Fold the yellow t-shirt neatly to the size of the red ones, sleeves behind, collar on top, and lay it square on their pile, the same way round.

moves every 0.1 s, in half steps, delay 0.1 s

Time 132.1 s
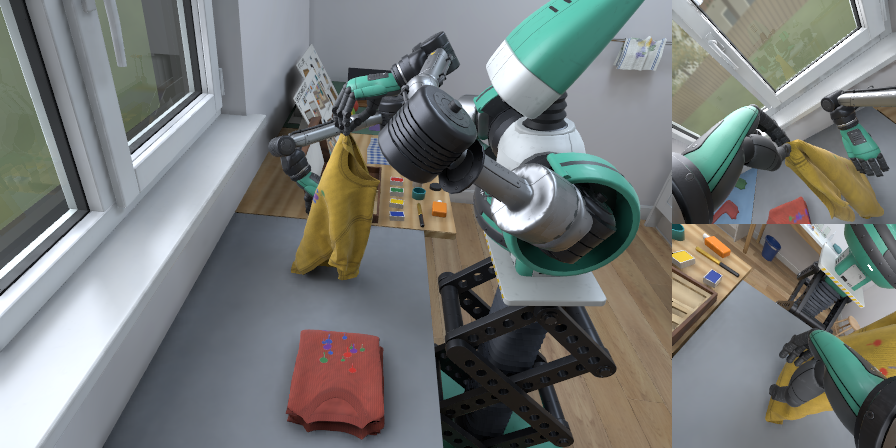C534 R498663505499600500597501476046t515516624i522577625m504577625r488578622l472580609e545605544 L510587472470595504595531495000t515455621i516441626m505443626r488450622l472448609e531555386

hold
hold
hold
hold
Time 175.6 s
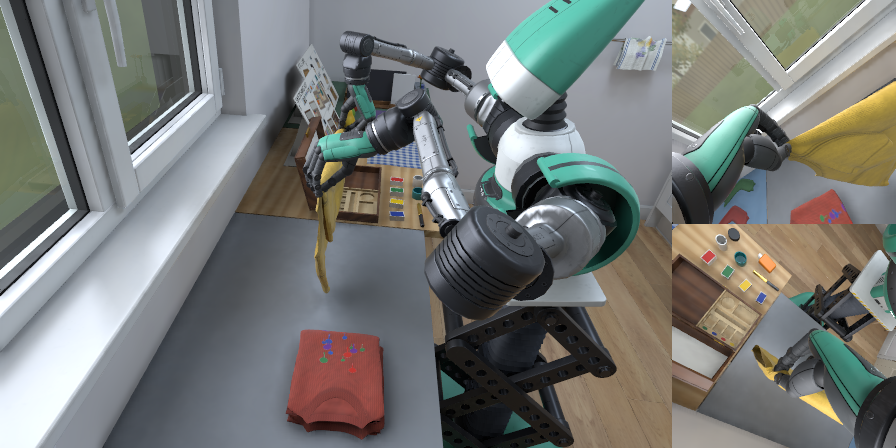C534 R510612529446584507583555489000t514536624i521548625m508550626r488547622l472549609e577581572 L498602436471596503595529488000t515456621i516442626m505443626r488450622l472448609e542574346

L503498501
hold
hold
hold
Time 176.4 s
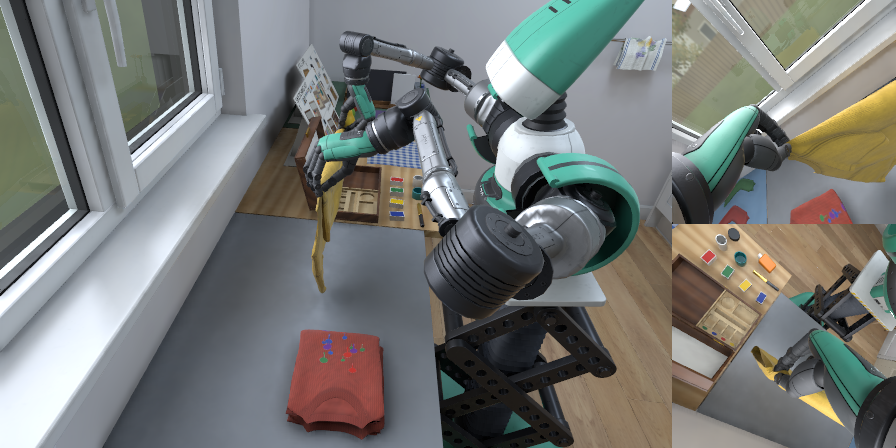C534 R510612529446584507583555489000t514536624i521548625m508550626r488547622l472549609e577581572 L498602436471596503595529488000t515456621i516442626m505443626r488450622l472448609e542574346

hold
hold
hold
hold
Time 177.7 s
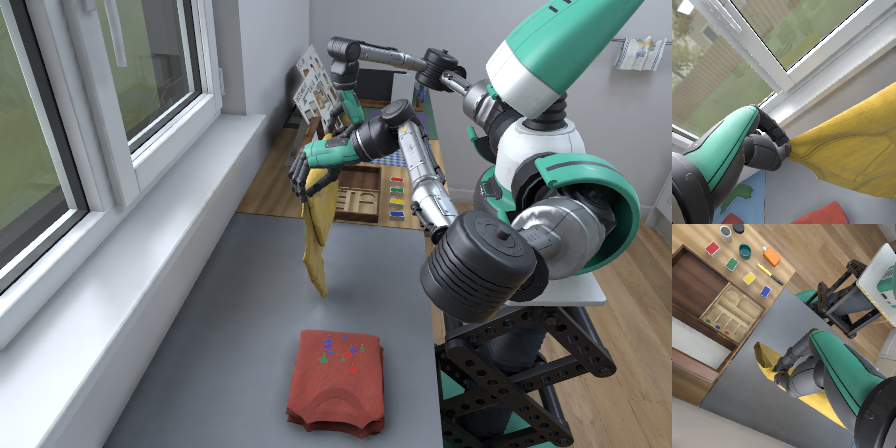C534 R501617530446584507583555490000t514536624i521548625m508550626r488547622l472549609e570582569 L489607437468594504594533488000t515456621i516442626m505443626r488450622l472448609e541577347

R440540505501500504500 L441540507501498509500
R439544506501500504500 L439544506501498509500
R437550507502500506500 L439550506502500510500
R439552506500498507500e469510480 L440550505502500510500e486522515
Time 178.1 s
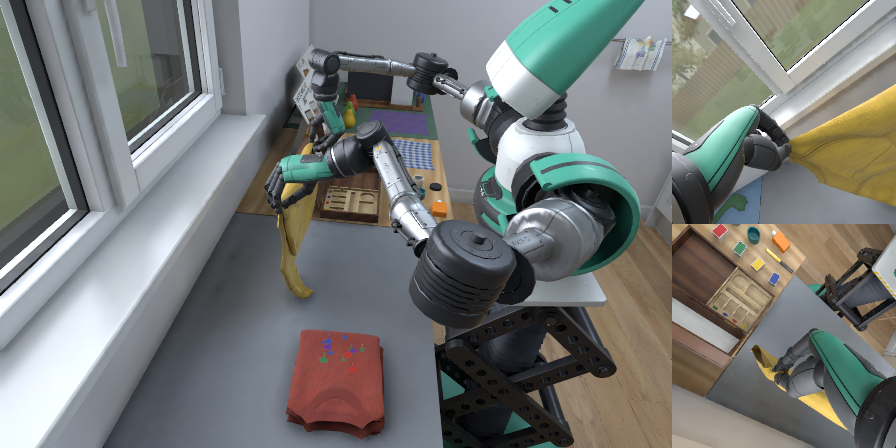C534 R486627532444582507582557490000t514536624i521548625m508550626r488547622l472549609e563585564 L475616438461592505591539489000t515456621i516442626m505443626r488450622l472448609e537582349

R442552504500498507500 L444552507501500512500
R446550506 L449550506501500512500
R449550506502500506500 L451552507502500510500
R447548505500500507500 L450550505502498510500
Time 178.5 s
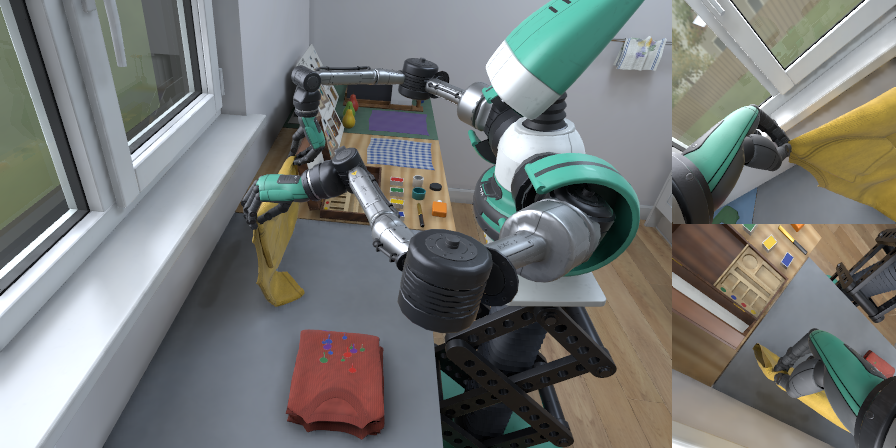C534 R474637533441580507580560491000t514536624i521548625m508550626r488547622l472549609e557588560 L463627439455589506588546489000t515456621i516442626m505443626r488450622l472448609e534587353

R449548504501498509500 L450550505502498510500
R449546504501498509500 L450546505501500512500e484524523
R450542505501498512500 L453544506501500512500e486522522
R455540505501500512500 L457542505502500510500e488520521
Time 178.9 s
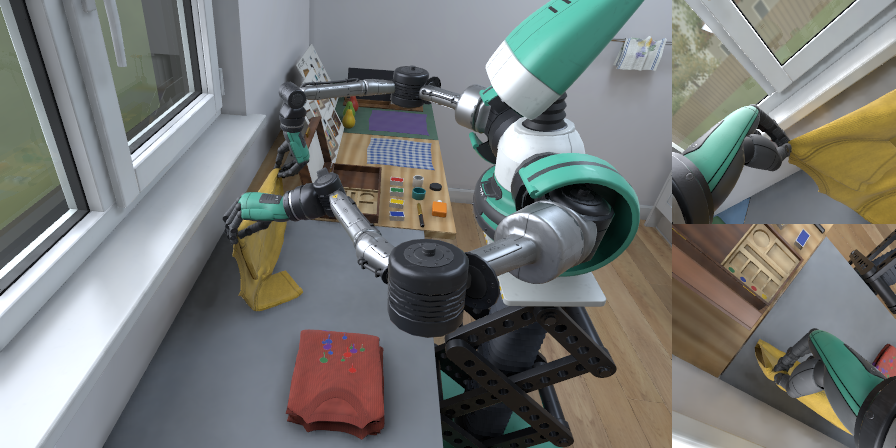C534 R463647534436577507576564492000t514536624i521548625m508550626r488547622l472549609e552592555 L452637441448585506585552490000t515456621i516442626m505443626r488450622l472448609e531593357

R460536506500500510500 L463540503503498508500e489524520
R468534503501500509500 L468536503501498509500
R472530502501500509500 L473532504
R477528502501498509500 L477528502501500504500
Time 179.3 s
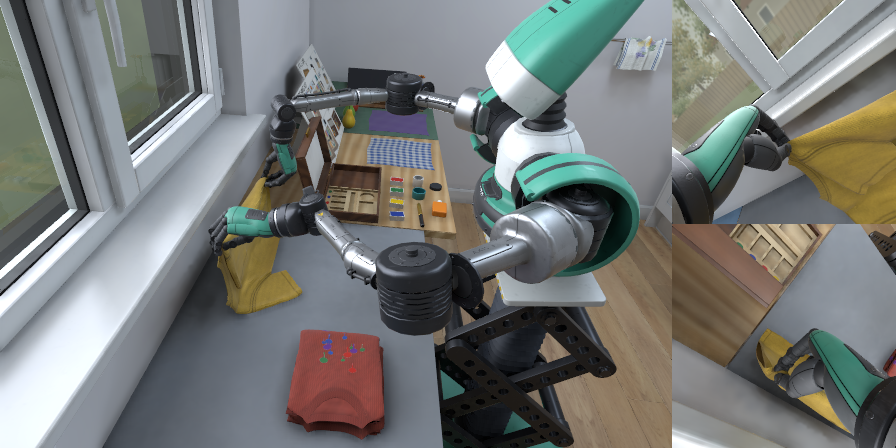C534 R456653535432573508572569492000t514536624i521548625m508550626r488547622l472549609e549596551 L446644441444583506582556491000t515456621i516442626m505443626r488450622l472448609e529597361

R481524504 L480522502501500504500
R484518501501500504500 L487520502501500504500
L493510500
L497504499
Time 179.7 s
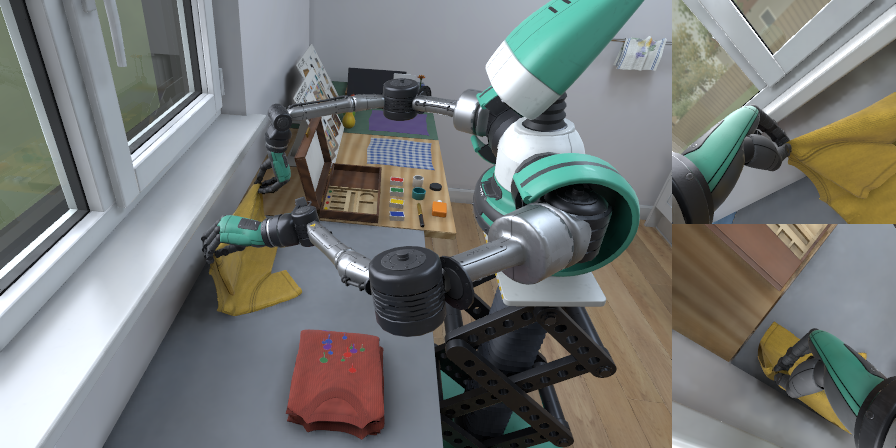C534 R452658535429570508570571493000t514536624i521548625m508550626r488547622l472549609e547598549 L442649442442581506581558491000t515456621i516442626m505443626r488450622l472448609e528600363

L500498500501500502500
hold
R500500500
R500500500
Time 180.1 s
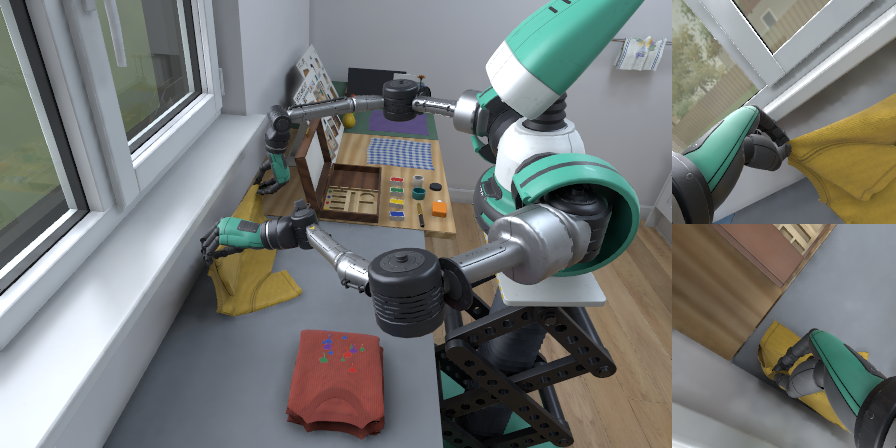C534 R452658535429570508570571493000t514536624i521548625m508550626r488547622l472549609e547598549 L442649442442581507580559492000t515456621i516442626m505443626r488450622l472448609e528601363

hold
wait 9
R510500500501502502500 L510498498497498499500
R520500501503504501500 L520498498
R527500501504504499500e515490519 L528500498496498498500
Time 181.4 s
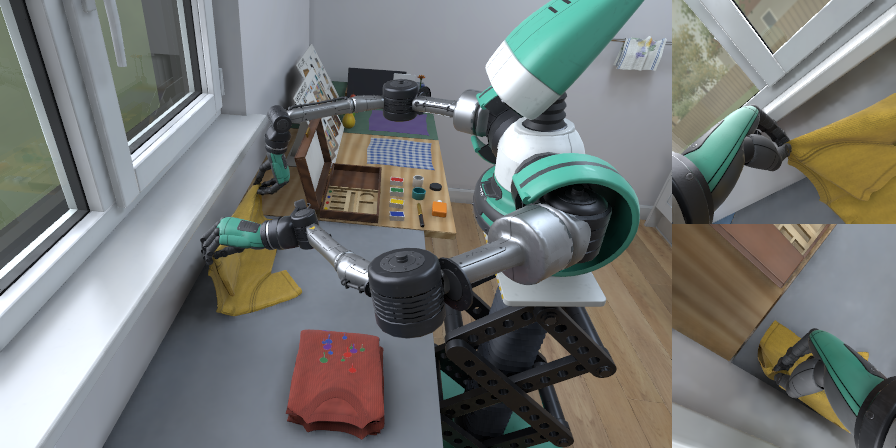C534 R454658535429570509569572492000t514536624i521548625m508550626r488547622l472549609e549598551 L444649441442581505581559491000t515456621i516442626m505443626r488450622l472448609e528600363

R528500498504504499500 L529502497496496498500
R528504498505504497500 L531506496496496498500e502494496
R529510497507506495500 L534514496495496496500
R532520497505506494500 L534524496
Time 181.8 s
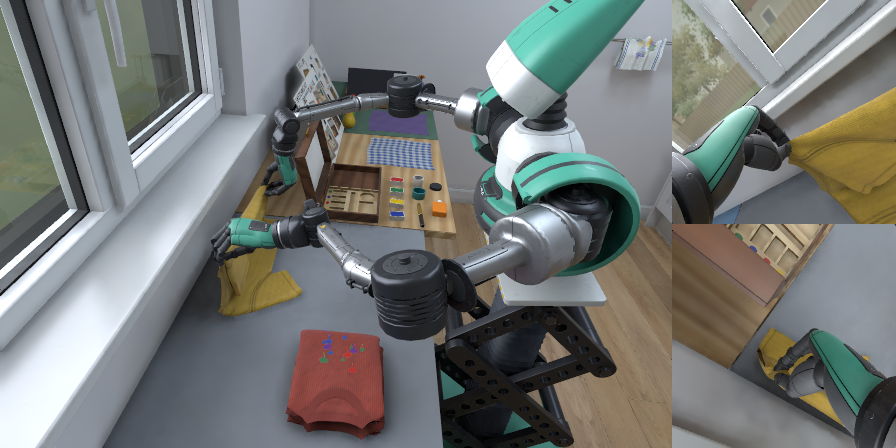C534 R459659535430571513570571493000t514536624i521548625m508550626r488547622l472549609e551596554 L449650441443582502582557492000t515456621i516442626m505443626r488450622l472448609e529600362

R534530496505506494500 L538534498495498496500
R535534498507506493500 L539540497495496496500
R535532498509506492500 L539540497495496496500
R537530497507506493500 L542542498495496496500e499514506
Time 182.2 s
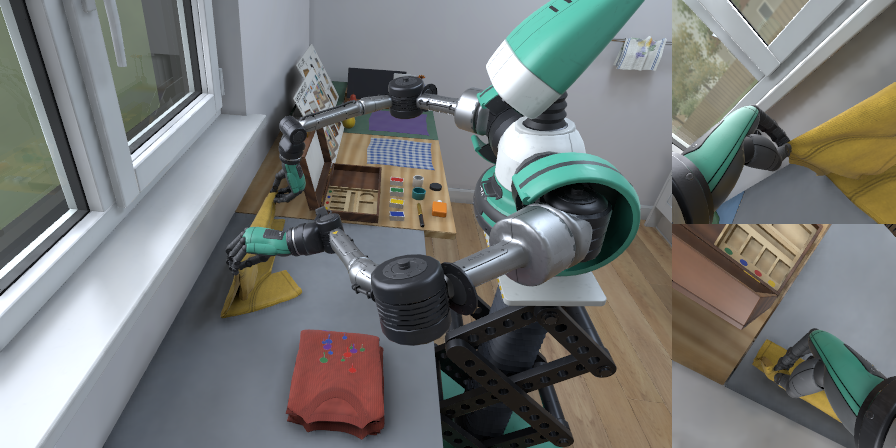C534 R467666535435573521574567493000t514536624i521548625m508550626r488547622l472549609e552598555 L458658440445584498583555492000t515456621i516442626m505443626r488450622l472448609e530603361

R537530497507506493500 L542540498495494496500e497512507
R538530498507506493500 L543540499494494495500e497516509
R533526499507504493500 L543540499494494495500e500518510
R520516498 L527524501
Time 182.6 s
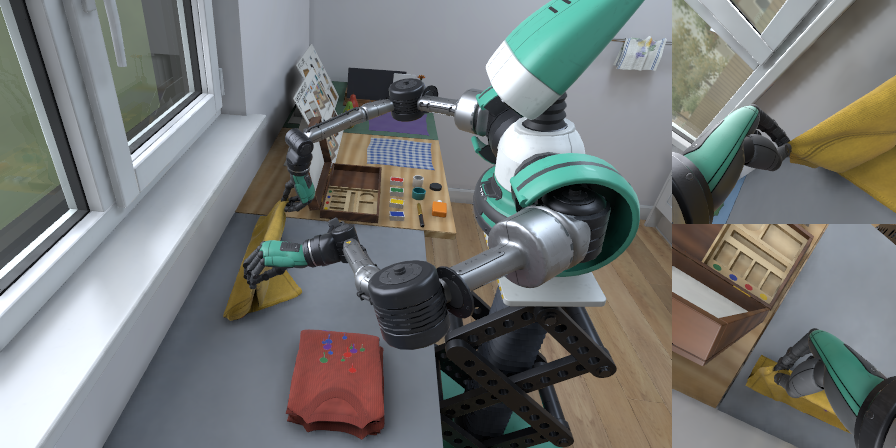C534 R474671534439575526576564493000t514536624i521548625m508550626r488547622l472549609e554600556 L465665439448585493585552493000t515456621i516442626m505443626r488450622l472448609e529607363

L512508499
R502502499
hold
hold
